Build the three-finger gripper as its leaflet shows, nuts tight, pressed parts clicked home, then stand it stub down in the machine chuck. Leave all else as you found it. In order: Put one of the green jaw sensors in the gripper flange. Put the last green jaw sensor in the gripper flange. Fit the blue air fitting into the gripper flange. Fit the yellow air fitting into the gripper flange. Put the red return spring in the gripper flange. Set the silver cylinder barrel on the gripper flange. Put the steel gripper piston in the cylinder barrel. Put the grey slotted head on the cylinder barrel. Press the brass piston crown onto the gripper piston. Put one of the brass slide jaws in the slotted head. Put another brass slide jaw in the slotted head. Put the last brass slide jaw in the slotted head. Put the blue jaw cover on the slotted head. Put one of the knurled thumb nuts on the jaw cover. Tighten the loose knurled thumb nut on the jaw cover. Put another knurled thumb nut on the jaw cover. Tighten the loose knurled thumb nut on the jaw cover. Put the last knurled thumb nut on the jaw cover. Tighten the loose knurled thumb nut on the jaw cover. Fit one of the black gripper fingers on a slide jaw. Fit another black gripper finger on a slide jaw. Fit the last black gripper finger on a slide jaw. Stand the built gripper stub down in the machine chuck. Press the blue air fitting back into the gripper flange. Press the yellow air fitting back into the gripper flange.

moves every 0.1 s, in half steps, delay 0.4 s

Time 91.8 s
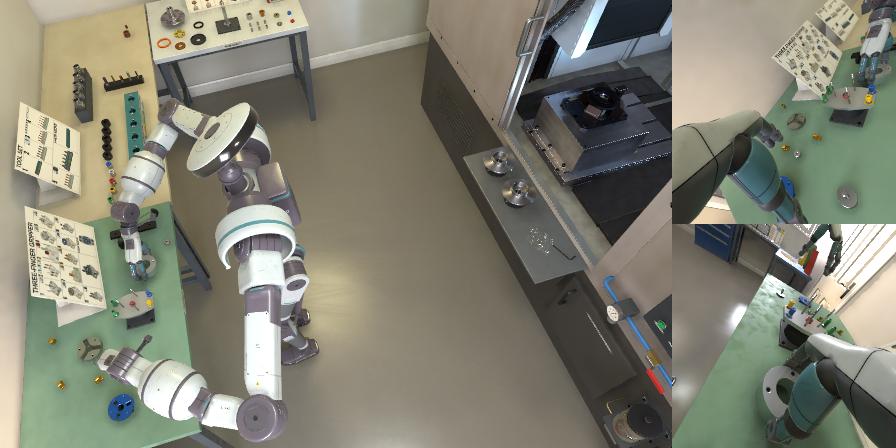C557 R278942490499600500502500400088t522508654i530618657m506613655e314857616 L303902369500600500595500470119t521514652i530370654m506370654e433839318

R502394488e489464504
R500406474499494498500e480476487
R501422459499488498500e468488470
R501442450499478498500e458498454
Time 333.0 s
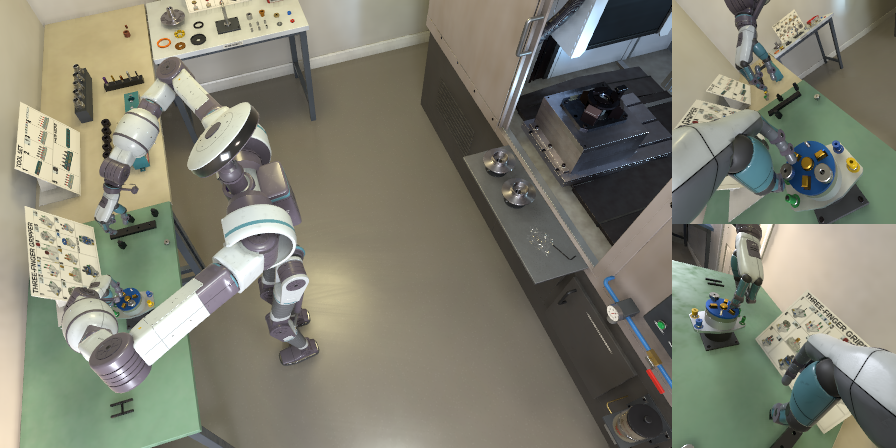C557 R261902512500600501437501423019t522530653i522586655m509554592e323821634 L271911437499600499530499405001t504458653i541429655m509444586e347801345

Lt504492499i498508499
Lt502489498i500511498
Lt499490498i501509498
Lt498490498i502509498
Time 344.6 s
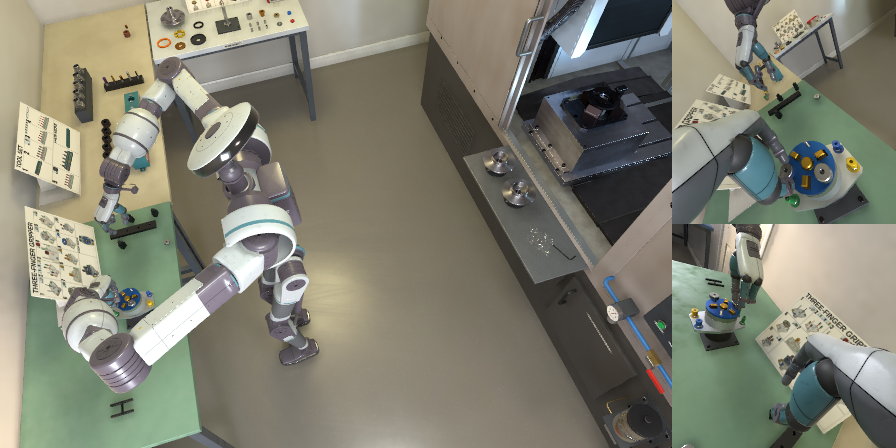C557 R261902512500600501437501423019t522530653i522586655m509554592e323820634 L271911437499600499530499405012t520465653i526422654m509444586e347801345

Lt500499500m500500501
Lt500499500i499499500m500501506
hold
Lt500499500i499500500m500501505
Lt500496500i500503500
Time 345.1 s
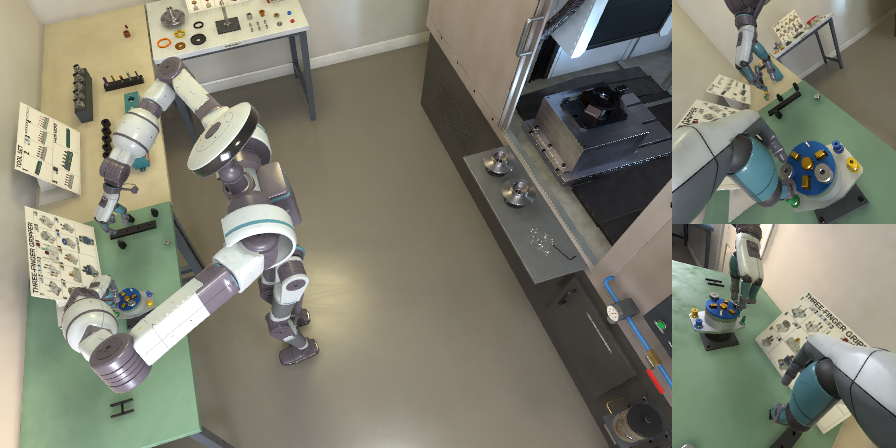C557 R261902512500600501437501423019t522530653i522586655m509554592e323820634 L271911437499600499530499405016t521468653i524418655m509444586e347801345

Lt500496500
Lt500496500i500504500
Lt500501500i500504500
hold
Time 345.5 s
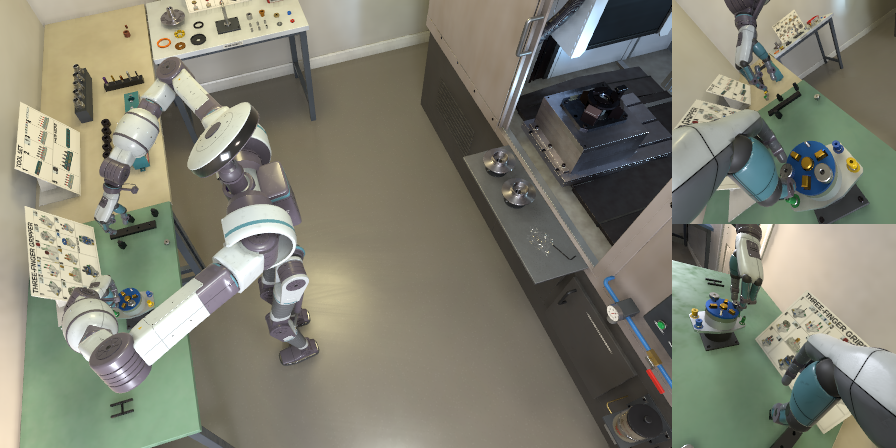C557 R261902512500600501437501423019t522530653i522586655m509554592e323820634 L271911437499600499530499405015t521467653i523418655m509446593e347801345

Li500501500
Lt500495499i500502499m500500499
Lt501491498i501505498m500501496
hold
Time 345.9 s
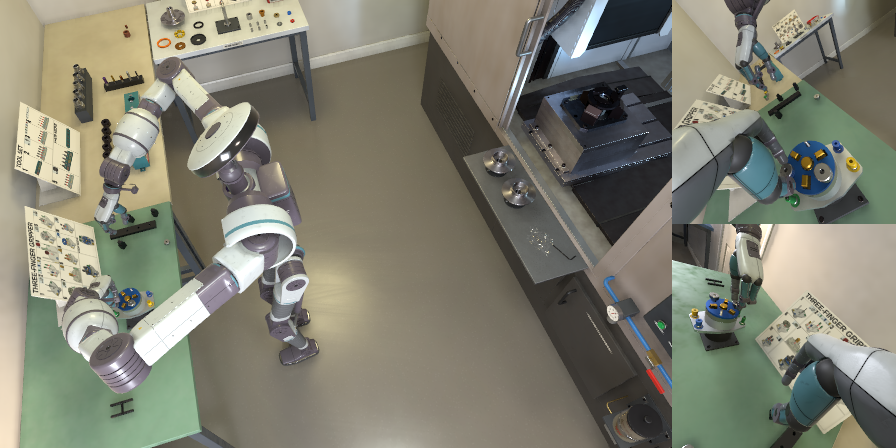C557 R261902512500600501437501423019t522530653i522586655m509554592e323820634 L271911437499600499530499405011t521465653i523422655m509446593e347801345

Li501505499m500500496
Lm500500496
Lt500494499m500500496
Lm500500496
Lm500500496
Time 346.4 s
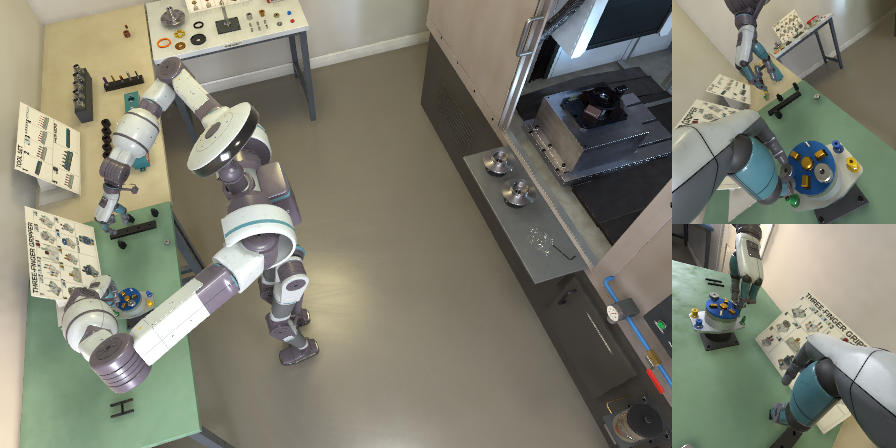C557 R261902512500600501437501423019t522530653i522586655m509554592e323820634 L271911437499600499530499405009t521464653i524423654m509446590e347801345

hold
Lm500500496
hold
hold
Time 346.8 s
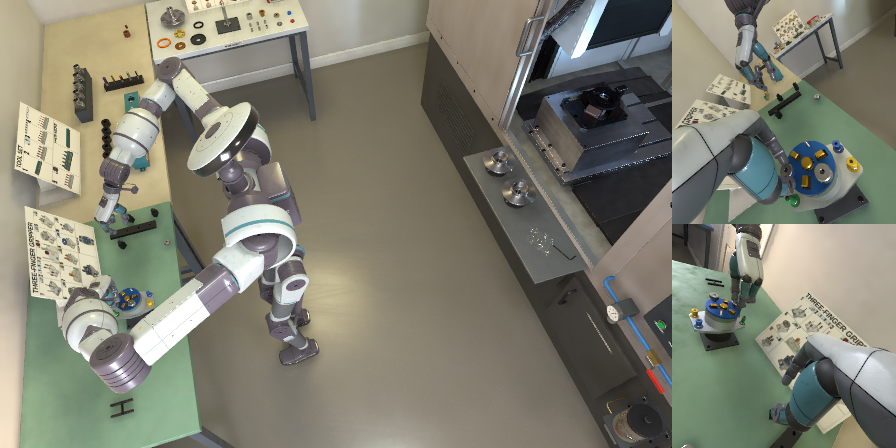C557 R261902512500600501437501423019t522530653i522586655m509554592e323820634 L271911437499600499530499405009t521464653i524424654m509446585e347801345

Lm500499498
hold
hold
hold
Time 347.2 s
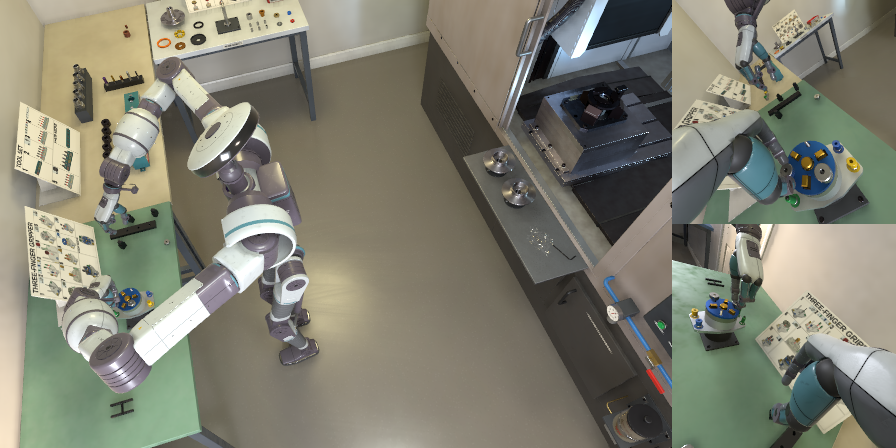C557 R261902512500600501437501423019t522530653i522586655m509554592e323820634 L271911437499600499530499405009t521464653i524423654m509446581e347801345

hold
hold
L501504502
hold
L500504500
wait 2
Lt501492498i501508498
Lt500500499i500500499m500500502
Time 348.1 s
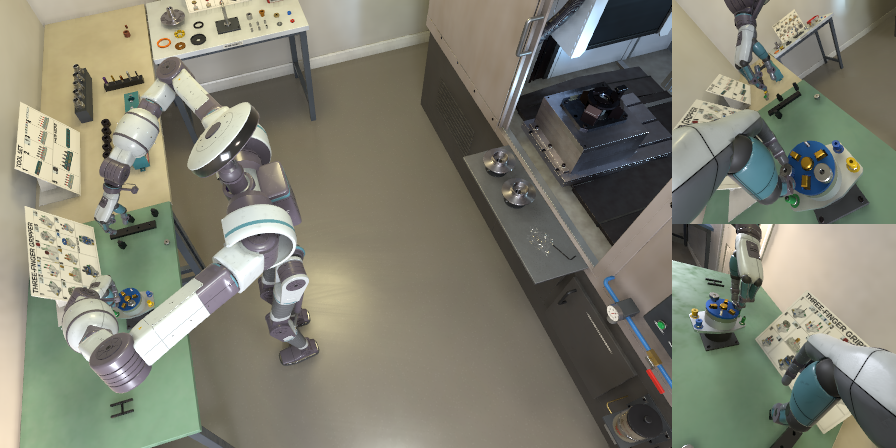C557 R261902512500600501437501423019t522530653i522586655m509554592e323820634 L271912437499600499530499405009t521464653i524424654m509445579e347801345

Lt499505500i500495500m500500503
Lt500505500m500500504
Lm500500503
Lt502501500i499499500m500500503
hold
Lt502498500i500502500m500500502
Lt501494500i501506500
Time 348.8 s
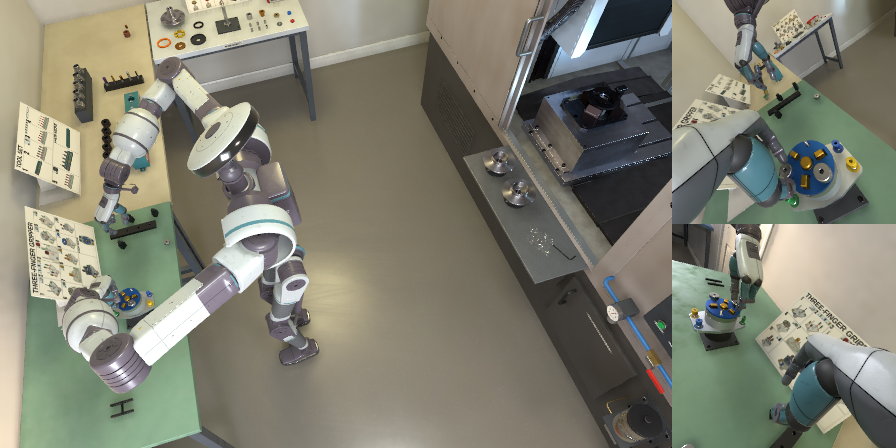C557 R261902512500600501437501423019t522530653i522586655m509554592e323821634 L271912437499600499530499405016t521468653i524420654m509445582e347801345

Lt501490499i501510499m500500502
Lt500489498i501511498
Lt498491498i501509498
Lt497491498i502509497
Lt496491498i504509497
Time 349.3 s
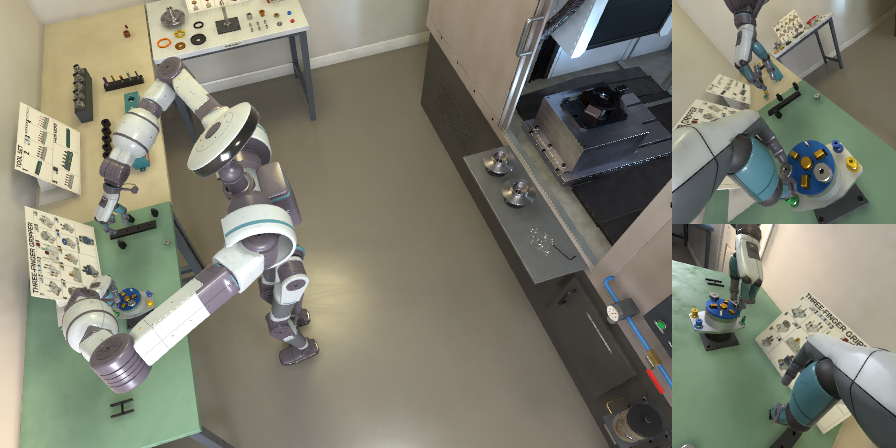C557 R261902512500600501437501423019t522530653i522586655m509554592e323820634 L271912437499600499530499405011t523465653i524422654m509445585e347801345

Lt495490498i506509497
Lt494488499i506510498m500500501
Lt494487499i505511498
Lt495486499i504512498
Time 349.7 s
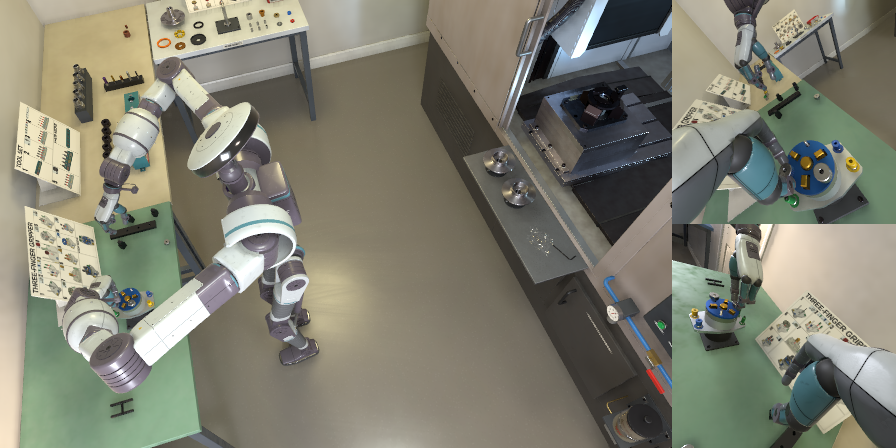C557 R261902512500600501437501423019t522530653i522586655m509554592e323820634 L271912437499600499530499405009t521464653i524424654m509445586e347801345

Lt497486498i503512497
Li501511497
Lt496497499i504501499
Lt495500500i505498500
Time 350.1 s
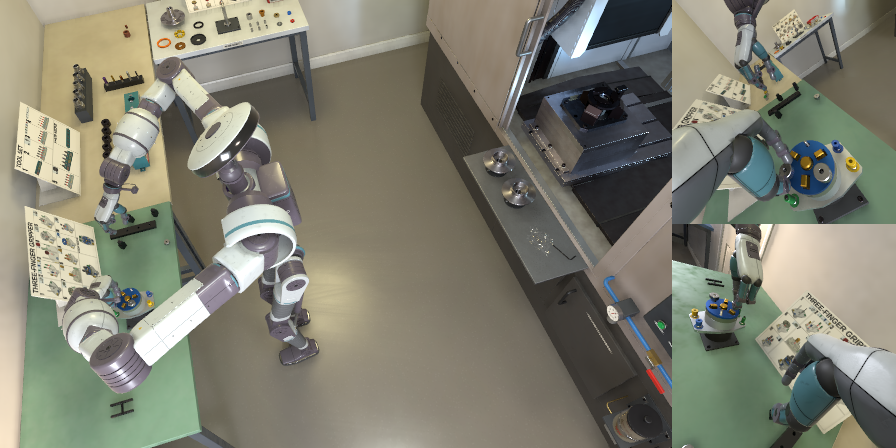C557 R261902512500600501437501423019t522530653i522586655m509554592e323820634 L271912437499600499530499405005t512461654i533427655m509445587e347801345

Lt496502500i503496500
Lt502506500i497493500
Lt511509500i489491500
Lt517510500i484491501
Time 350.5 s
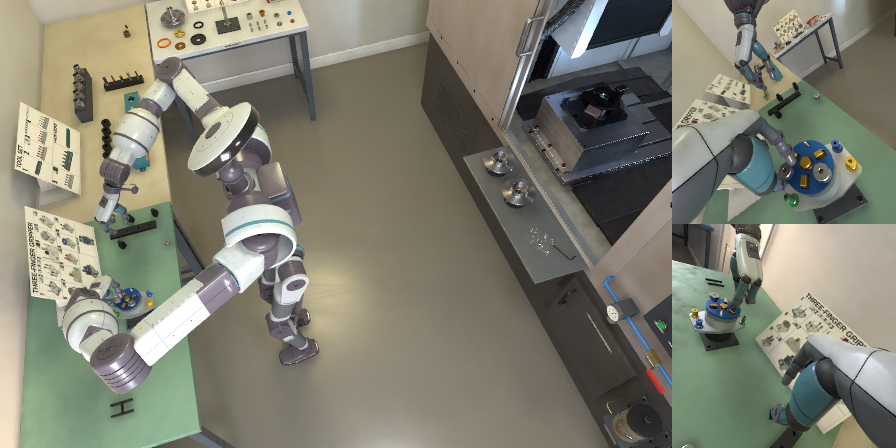C557 R261902512500600501437501423019t522530653i522586655m509554592e323820634 L271912437499600499530499405000t506457653i539431654m509445587e347801344

Lt516506500i487495501
Lt510499499i493502500
Lt504492498i499508498
Lt501489498i501511498
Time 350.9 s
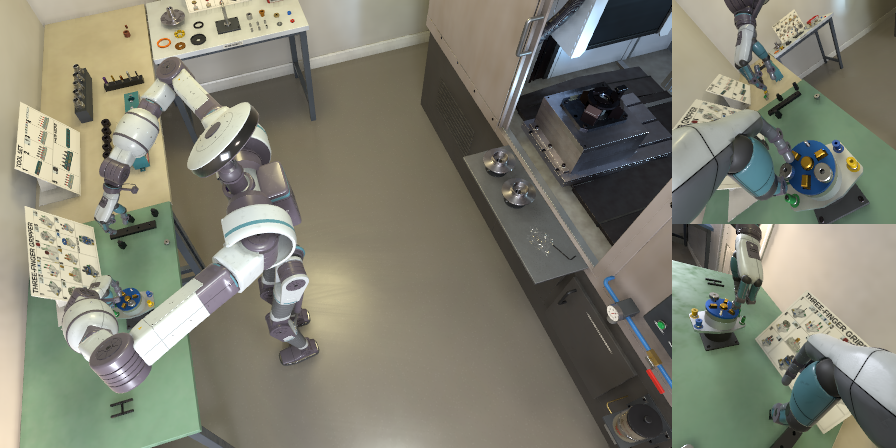C557 R261902512500600501437501423019t522530653i522586655m509554592e323820634 L271912437499600499530499405009t510464653i534423654m509445587e347801345

Lt498490499i501509498
Li501509498
Lt497491498i503509497
Lt495490498i505509498
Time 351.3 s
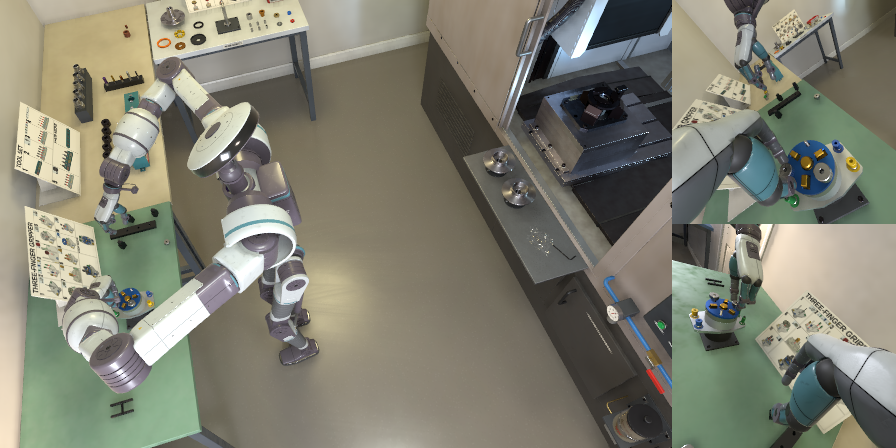C557 R261902512500600501437501423019t522530653i522586655m509554592e323820634 L271912437499600499530499405010t523465653i524423654m509445587e347801345

Lt494489498i506510498
Lt494488498i506511497
Lt495486498i505512497
Lt496486498i503512497
Lt498486499i501512498
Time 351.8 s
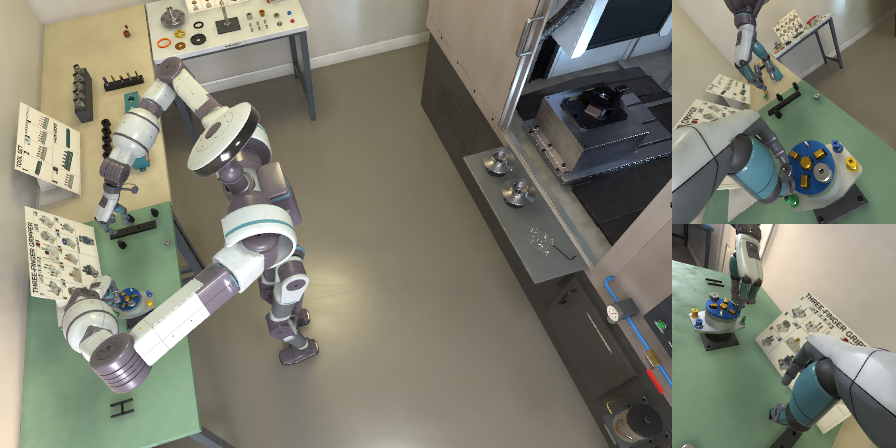C557 R261902512500600501437501423019t522530653i522586655m509554592e323820634 L271912437499600499530499405009t520464653i526424654m509445587e347801345

Lt495496500i503503500
Lt494499500i505500500
Lt494500499i504498499
Lt500504499i500495499
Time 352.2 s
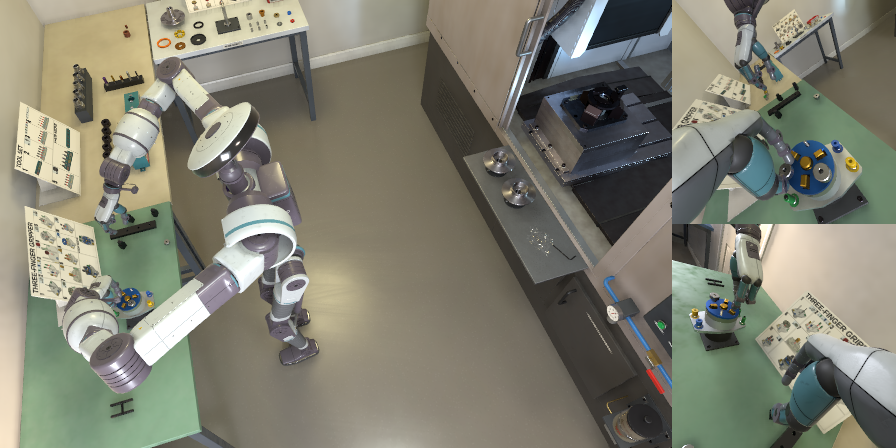C557 R261902512500600501437501423019t522530653i522586655m509554592e323820634 L271912437499600499530499405002t510460653i536429654m509445587e347801345

Lt508508500i492491500
Lt516510500i486490501
Lt517508500i485492501
Lt512502499i490499500
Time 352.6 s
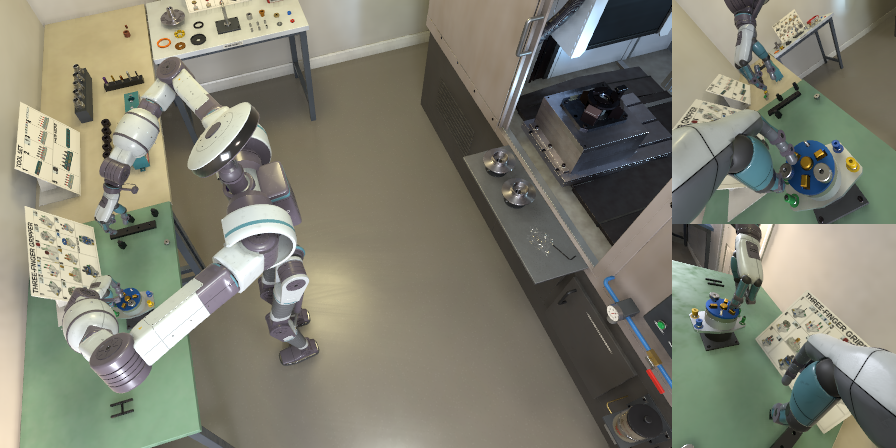C557 R261902512500600501437501423019t522530653i522586655m509554592e323821634 L271912437499600499530499405000t503458653i541430654m509445587e347801345

Lt505495499i496506499
Lt502490498i500510498
Lt499490499i502510498
Lt498491499i501509498
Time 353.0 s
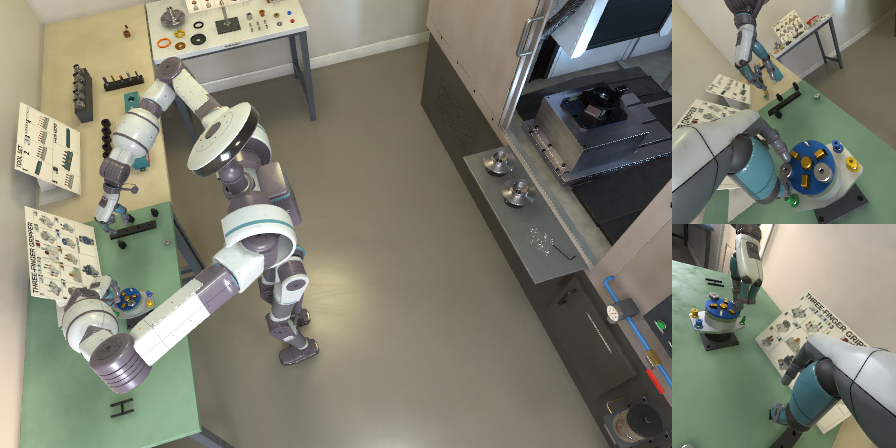C557 R261902512500600501437501423019t522530653i522586655m509554592e323820634 L271912437499600499530499405014t517467653i528420655m509445587e347801345

Lt497491499i502509498
Lt496490498i504509498
Lt495489498i506510498
Lt493488498i506511497
Lt493487498i505512497
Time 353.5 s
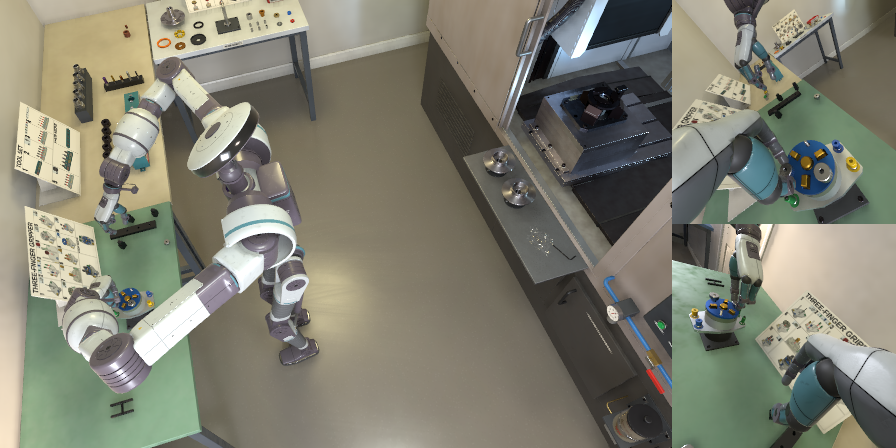C557 R261902512500600501437501423019t522530653i522586655m509554592e323820634 L271912437499600499530499405009t522464653i524424654m509445587e347801345

Lt495486498i504513497
Lt497486498i503513497
Lt494495499i504504499
Lt494497499i504501499
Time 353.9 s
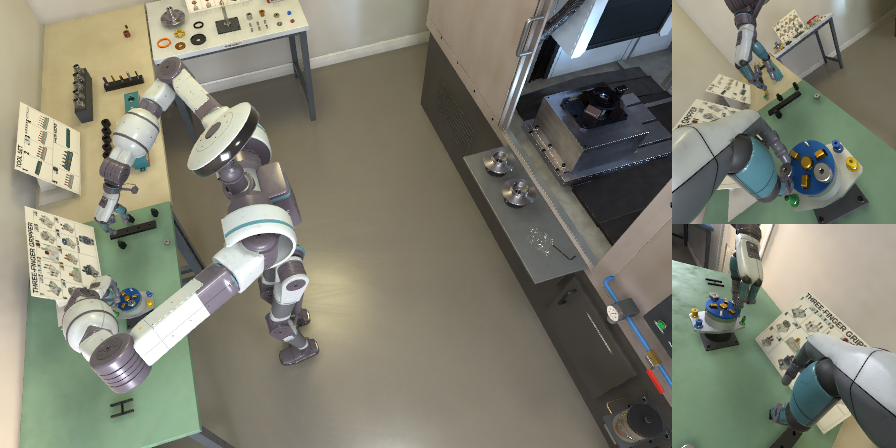C557 R261902512500600501437501423019t522530653i522586655m509554592e323820634 L271912437499600499530499405007t517463654i530425655m509445587e347801345

Lt493499500i504499500
Lt497502500i501497500
Lt504507500i495493500
Lt513510499i488490500
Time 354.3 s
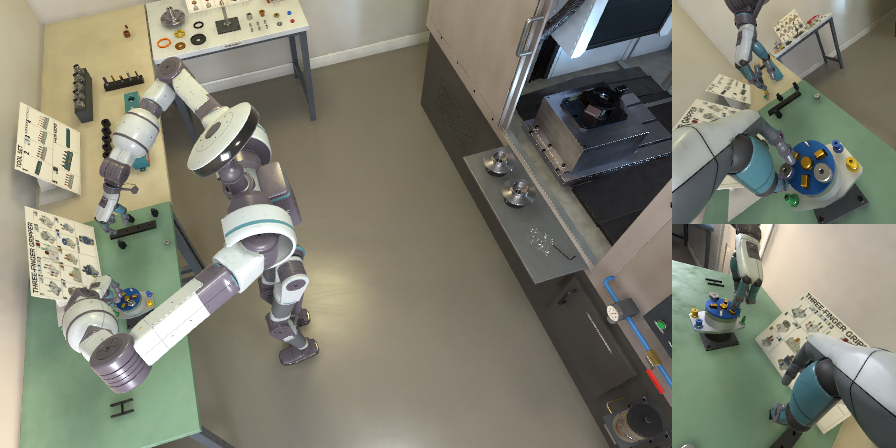C557 R261902512500600501437501423019t522530653i522586655m509554592e323820634 L271912437499600499530499405000t508459654i538430655m509445587e347801345

Lt518509499i484491500
Lt514504499i488496500
Lt508498499i494503499
Lt503492499i499509499
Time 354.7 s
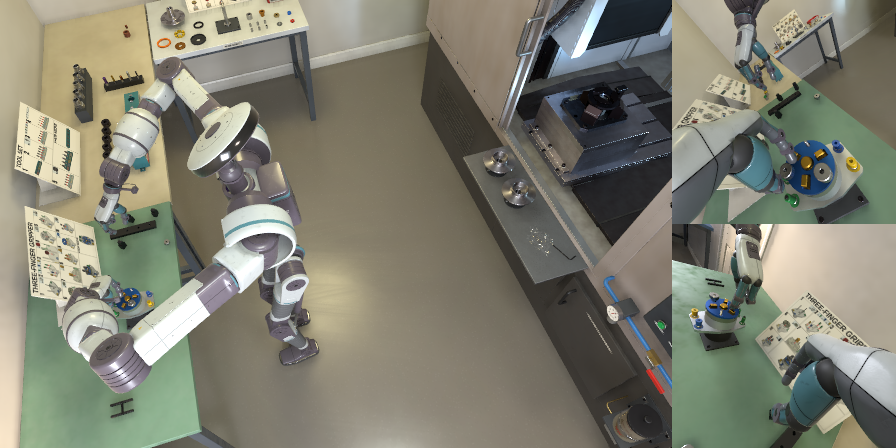C557 R261902512500600501437501423019t522530653i522586655m509554592e323820634 L271912437499600499530499405003t504460654i539428654m509445587e347801345

Lt501489499i501511499
Lt499491499
Lt498491499i502509498
Lt496491498i503509497
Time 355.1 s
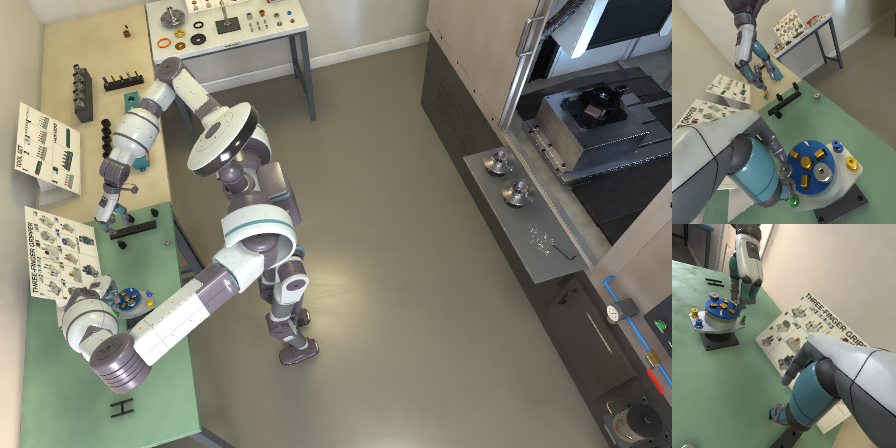C557 R261902512500600501437501423019t522530653i522586655m509554592e323820634 L271912437499600499530499405014t522467653i524421654m509445587e347801345

Lt495490498i505509497
L500502500t494489498i506510497
Lt493487498i507511497
Lt493486498i505512497
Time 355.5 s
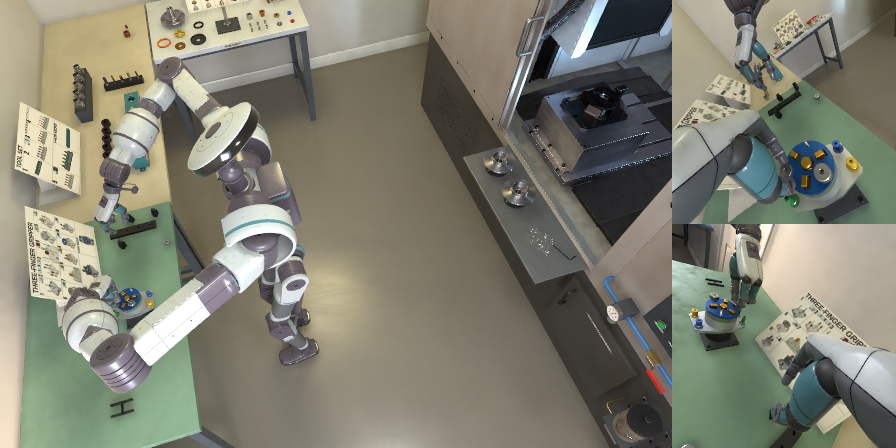C557 R261902512500600501437501423019t522530653i522586655m509554592e323820634 L271912437499600499530499405009t521464653i524424655m509445587e347801345

Lt494485498i503513497
Li501511498
Lt492495499i504502500
Lt492498499i505498500
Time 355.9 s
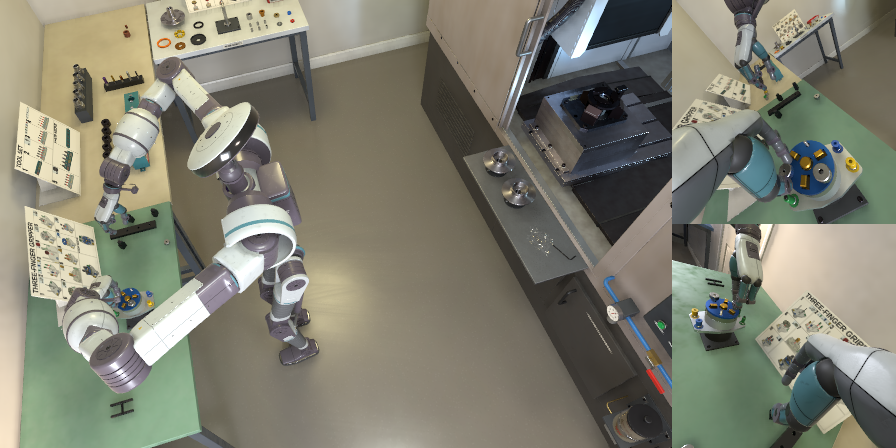C557 R261902512500600501437501423019t522530653i522586655m509554592e323820634 L271912437499600499530499405007t516463654i531426654m509445587e347801345

Lt494500499i504497500
Lt501505499i499494500
Lt509509500i491491500
Lt517510500i485490500
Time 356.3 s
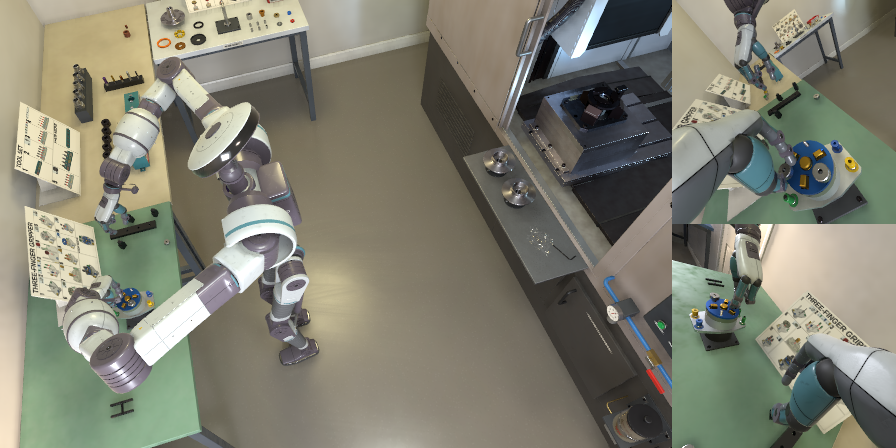C557 R261902512500600501437501423019t522530653i522586655m509554592e323820634 L271912437499600499530499405000t506458654i539431654m509445587e347801345

Lt516507500i486492501
Lt510500499i491500500
Lt504493499i497507499
Lt502489498i501511498
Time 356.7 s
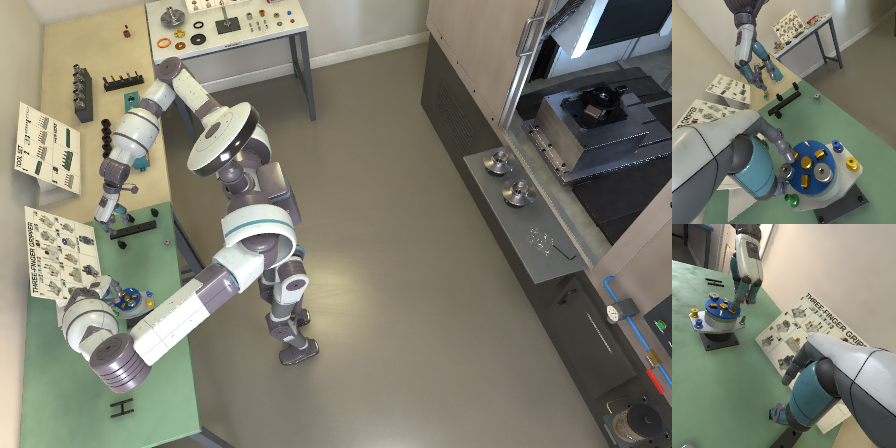C557 R261902512500600501437501423019t522530653i522586655m509554592e323820634 L271912437499600499530499405009t509464653i535424654m509445587e347801345

Lt499490499i501510498
hold
Lt497491499i502509498
Lt496490498i504509498
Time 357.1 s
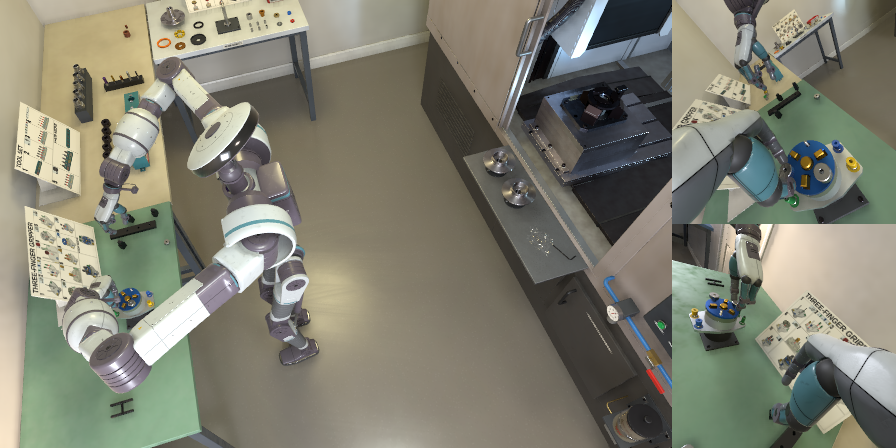C557 R261902512500600501437501423019t522530653i522586655m509554592e323820634 L271912437499600499530499405011t522465653i524423654m509445587e347801345

Lt494489498i506510498
Lt493488498i507511497
Lt493487498i506512497
Lt494486498i504513497
Lt496485498i502512497
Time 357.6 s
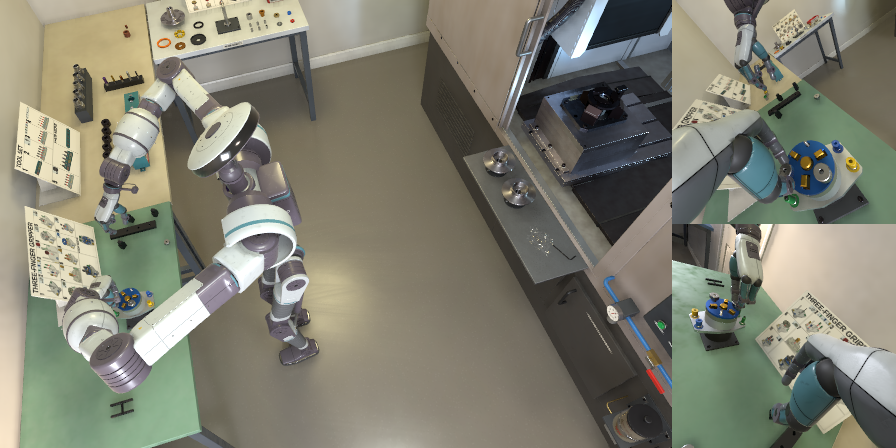C557 R261902512500600501437501423019t522530653i522586655m509554592e323820634 L271912437499600499530499405009t520464653i526424655m509445587e347801345

Lt492494499i504503500
Lt491496499i504500500
Lt493499499i504498500
Lt499503500i501496500
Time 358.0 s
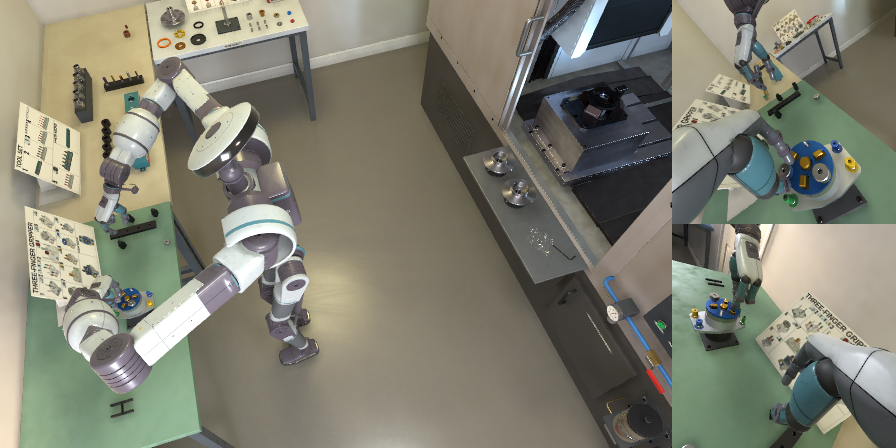C557 R261902512500600501437501423019t522530653i522586655m509554592e323820634 L272912437499600499530499405004t513461654i536430654m509445587e347801345

Lt506508500i494492500
Lt514510500i487490500
Lt517508499i484491500
Lt513503499i489497500
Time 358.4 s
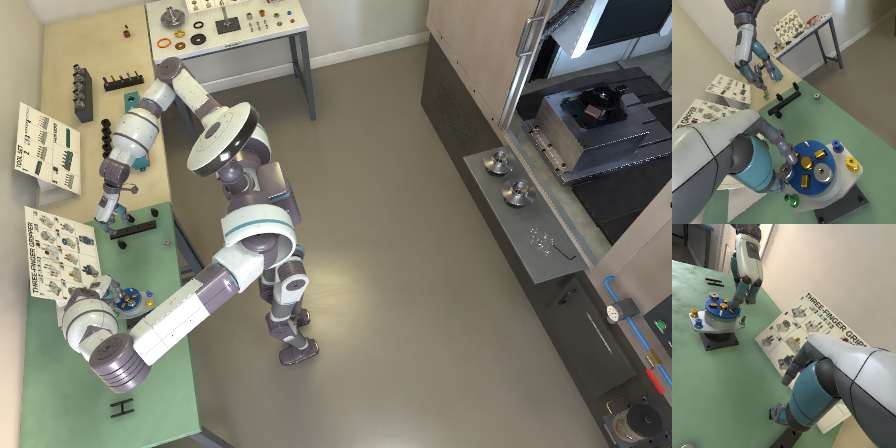C557 R261902512500600501437501423019t522530653i522586655m509554592e323820634 L271912437499600499530499405000t503458653i541430654m509445587e347801345

Lt507496499i495504499
Lt503491499i500510499
Lt501489499i501511499
Lt499491498i502509498
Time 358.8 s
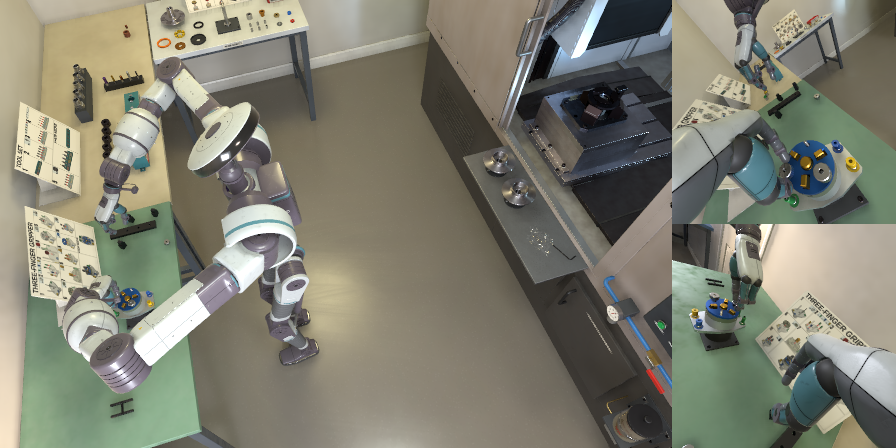C557 R261902512500600501437501423019t522530653i522586655m509554592e323820634 L271912437499600499530499405014t518467653i526420654m509445587e347801345

Lt498491498
Lt497490498i504509497
Lt495490498i505509497
Lt494488498i506510497
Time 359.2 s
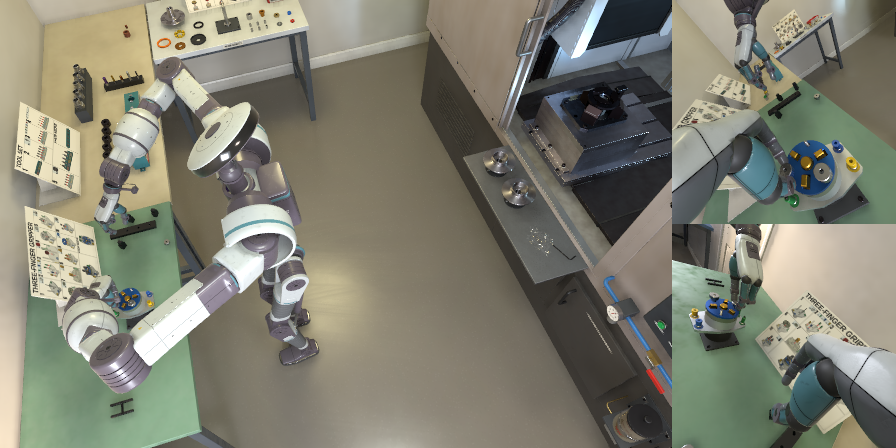C557 R261902512500600501437501423019t522530653i522586655m509554592e323820634 L271912437499600499530499405009t522464653i524424655m509445587e347801345

Lt493487498i506511497
Lt494486499i505512498
Lt495486498i503512498
Lt497486498i501511498
Lt492496499i503501500
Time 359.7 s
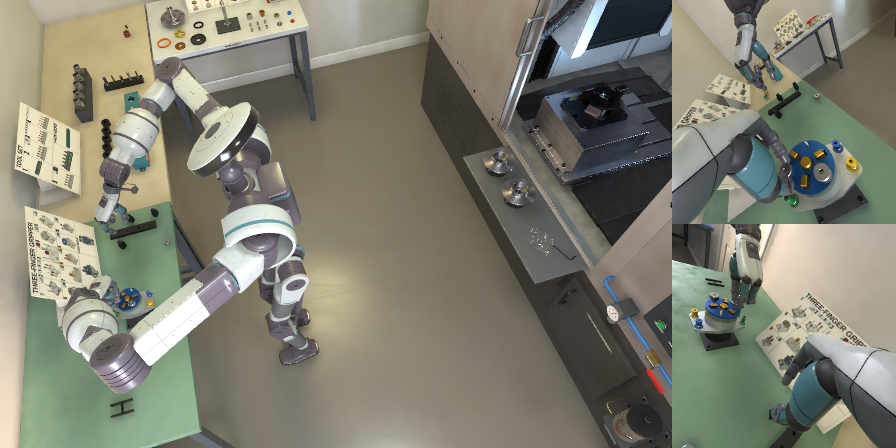C557 R261902512500600501437501423019t522530653i522586655m509554592e323820634 L271912437499600499530499405008t518463653i529425654m509445587e347801345

Lt490498499i504497500
Lt493500498i503495500
Lt502505499i498493500
Lt511509499i490491500
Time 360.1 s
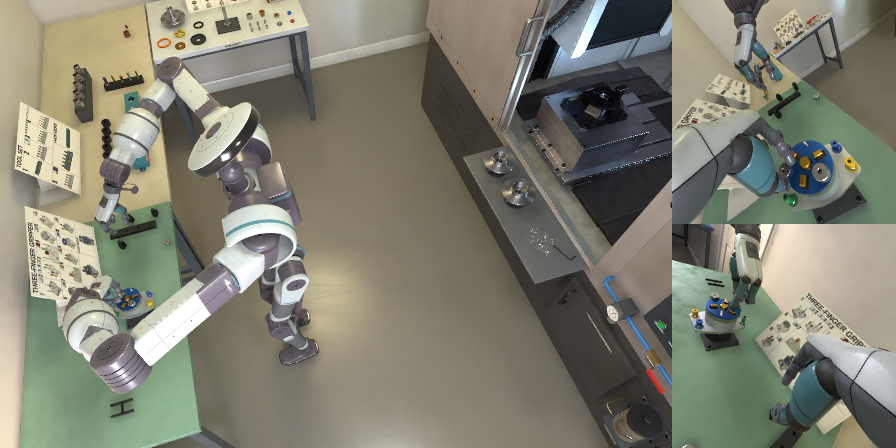C557 R261902512500600501437501423019t522530653i522586655m509554592e323820634 L272912437499600499530499405002t512461655i537431654m509445587e347801344

Lt517509500i485490500
Lt515505500i487494500
Lt509499500i493501500
Lt503492499i498508499
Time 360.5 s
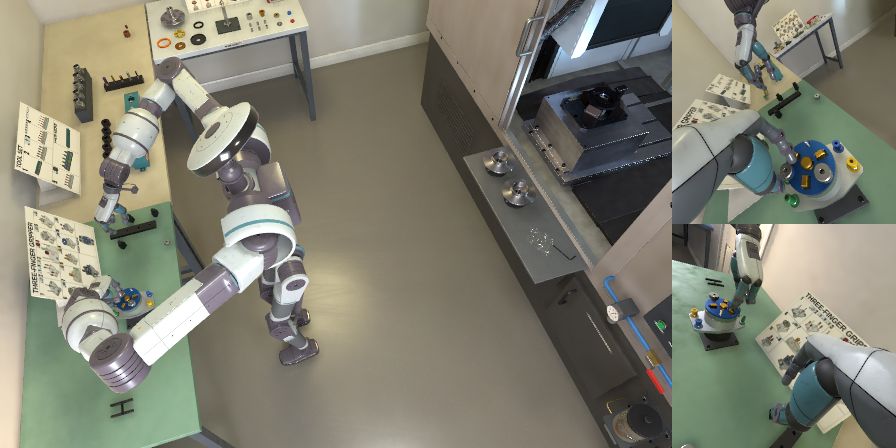C557 R261902512500600501437501423019t522530653i522586655m509554592e323820634 L271912437499600499530499405003t504460653i540428654m509445587e347801345

Lt501489498i501511498
Lt499490498i501510498
hold
Lt498491498
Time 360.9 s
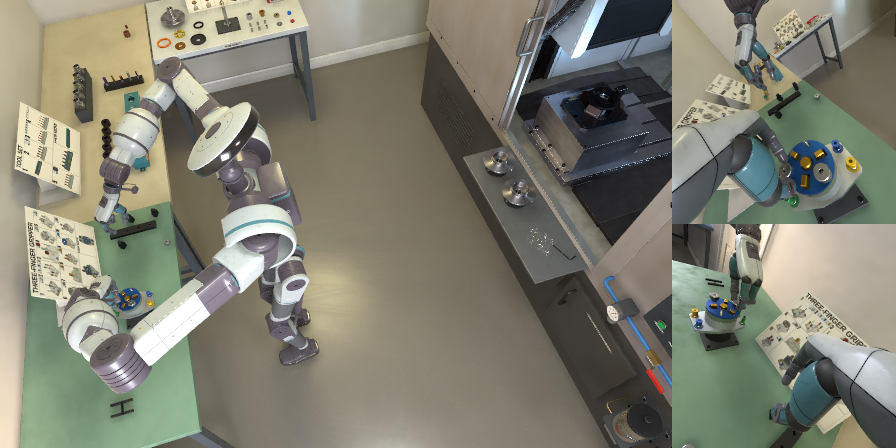C557 R261902512500600501437501423019t522530653i522586655m509554592e323820634 L271912437499600499530499405014t522467653i524420654m509445587e347801345

Lt498491498i503509498
Lt497490498
Lt497490498i504509497
Lt496490498
Li503509497
Lt497490498
Lt496500500i502500500
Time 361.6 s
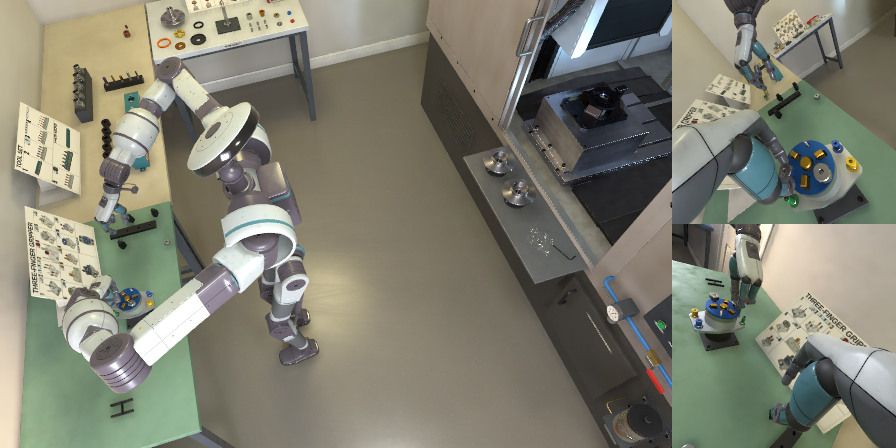C557 R261902512500600501437501423019t522530653i522586655m509554592e323820634 L271912437499600499530499405009t521464653i525424655m509445587e347801345

Lt495503500i502497500
Lt496504500i503496500
Lt500503500i500496500
Lt504503500i496497500
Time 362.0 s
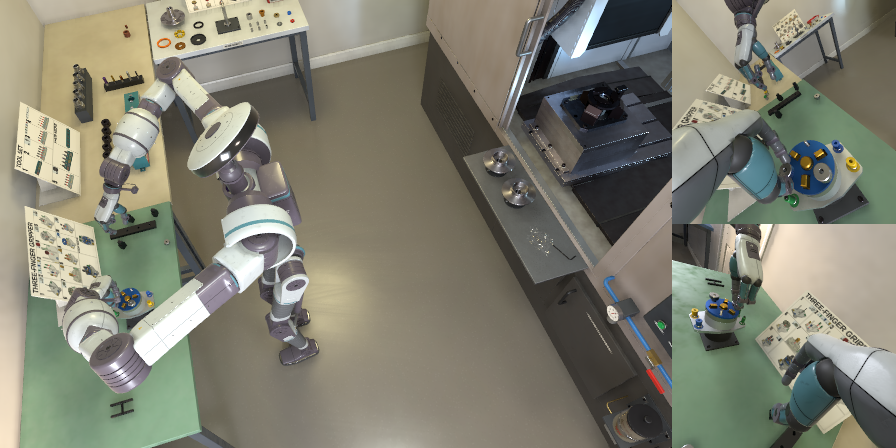C557 R261902512500600501437501423019t522530653i522586655m509554592e323820634 L271912437499600499530499405008t518463653i528425654m509445587e347801345

Lt507502500i493498500
Lt507502500i493499500
Lt505498499i496502500
Lt503493499i499507499
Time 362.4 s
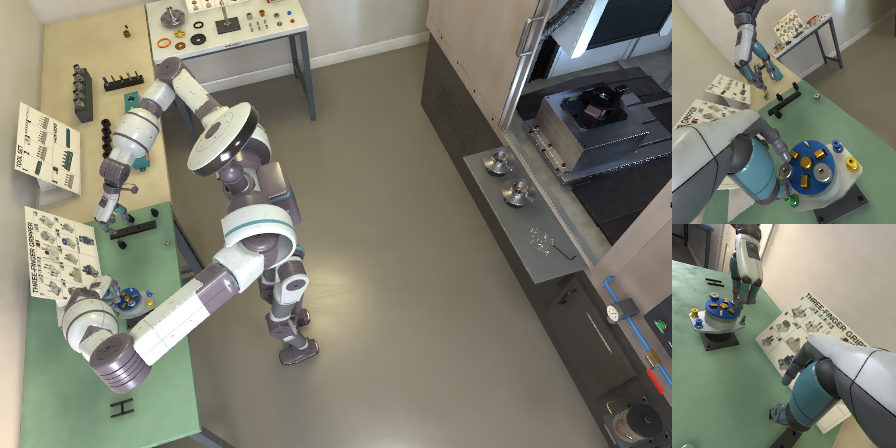C557 R261902512500600501437501423019t522530653i522586655m509554592e323820634 L271912437499600499530499405013t514467653i531421654m509445587e347801345

Lt501489498i501511498
Lt499490498i502511498
hold
hold
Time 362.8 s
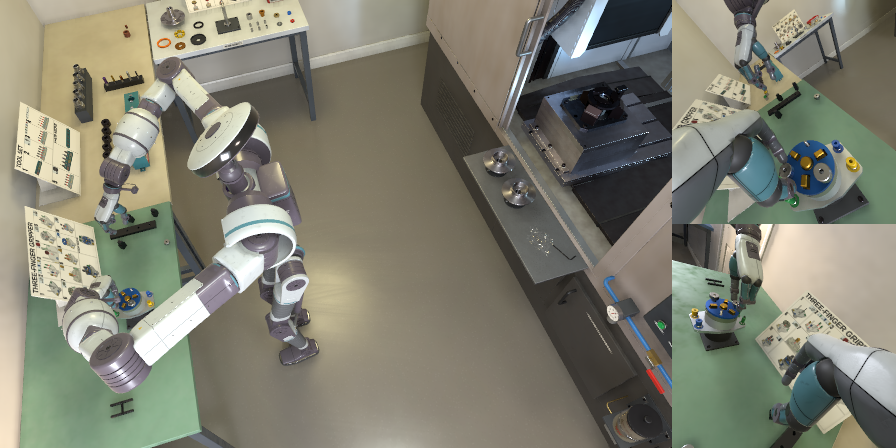C557 R261902512500600501437501423019t522530653i522586655m509554592e323820634 L271912437499600499530499405016t522468653i523419654m509445587e347801345

Lt499491499
hold
Lt498491499
Lt498491498i502509498
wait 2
Lt498500500i501500500
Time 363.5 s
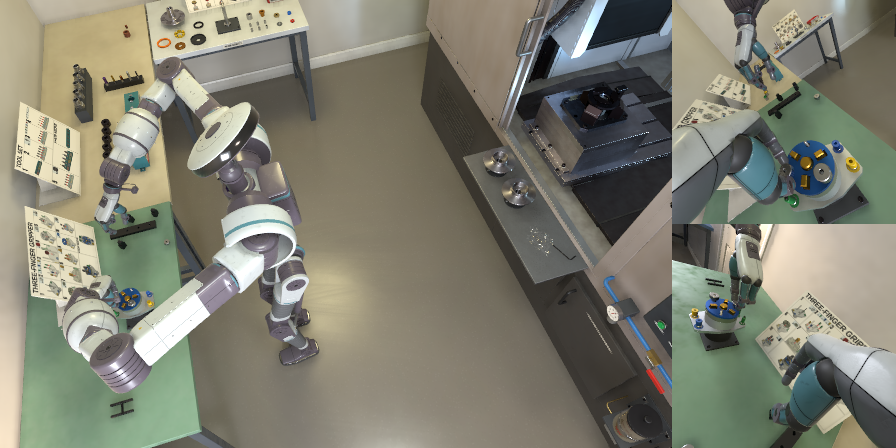C557 R261902512500600501437501423019t522530653i522586655m509554592e323820634 L271912437499600499530499405009t521464653i524424654m509445587e347801345

Lt498502500i502498500
Lt497504499i502496499
Lt499503499i501496499
Lt501503500i499497500
Lt503502500i497498500
Lt504501500i496499500
Lt504499500i498501500
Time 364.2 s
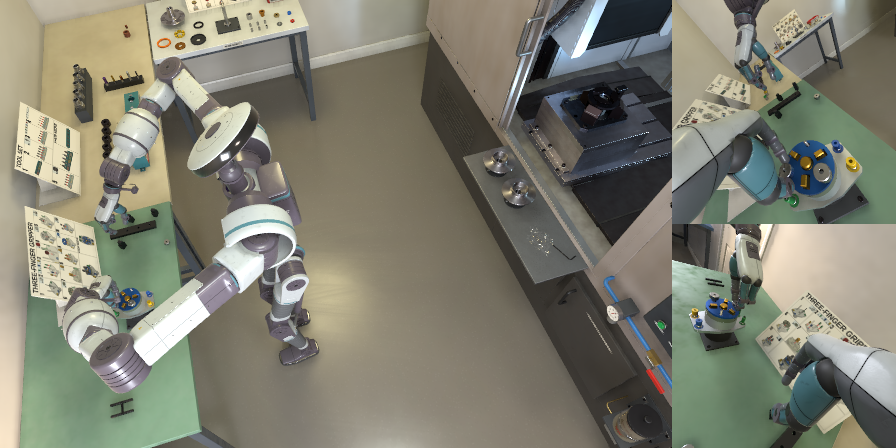C557 R261902512500600501437501423019t522530653i522586655m509554592e323820634 L271912437499600499530499405013t518467653i527421654m509445587e347801345

Lt502495500i499505500
Lt501490499i501510499
Lt501488498i502512498
Lt499490498
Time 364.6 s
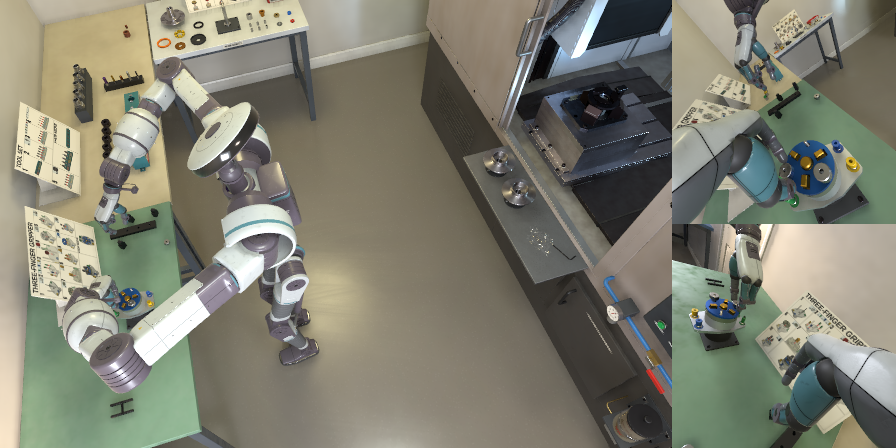C557 R261902512500600501437501423019t522530653i522586655m509554592e323820634 L271912437499600499530499405017t521469653i524419654m509445587e347801345

Lt498491498
hold
hold
hold
hold
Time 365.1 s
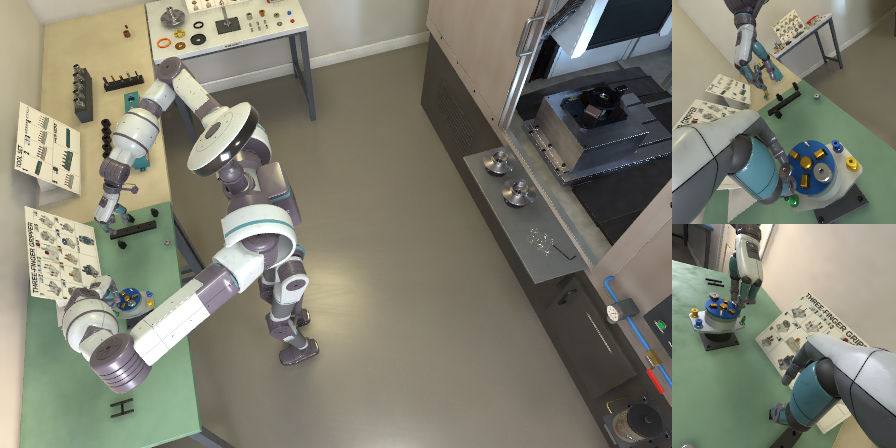C557 R261902512500600501437501423019t522530653i522586655m509554592e323820634 L271912437499600499530499405009t522464653i524424655m509445587e347801345

Lt498491498
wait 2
Lt499501500i500499500
Lt499504500i501496500
Lt499504500i501496500
Lt500503500i500497500
Lt501502500i498498500
Lt502501500
hold
Lt502497500i500503500
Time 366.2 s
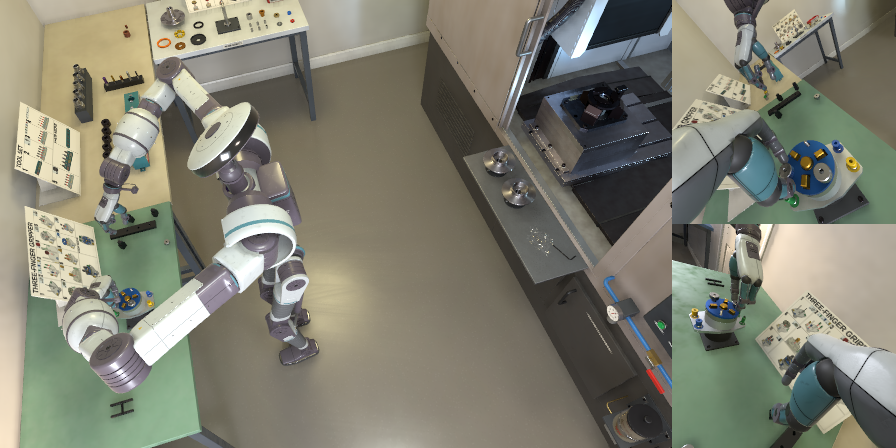C557 R261902512500600501437501423019t522530653i522586655m509554592e323820634 L271912437499600499530499405015t520468653i525420655m509445587e347801345

Lt501492499i501508499
Lt501488498i501511498
Lt499490498i502510498
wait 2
Lt499491498
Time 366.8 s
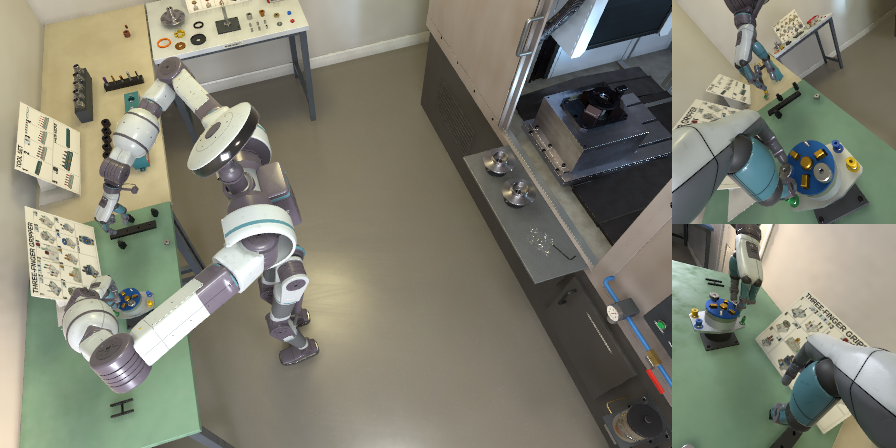C557 R261902512500600501437501423019t522530653i522586655m509554592e323820634 L271912437499600499530499405012t523466653i524422654m509445587e347801345

hold
hold
hold
hold
Lt499491498
Lt501492498i500508498
Lt501496499i500503499
Lt500502500i500497500
Lt499504500i500495500
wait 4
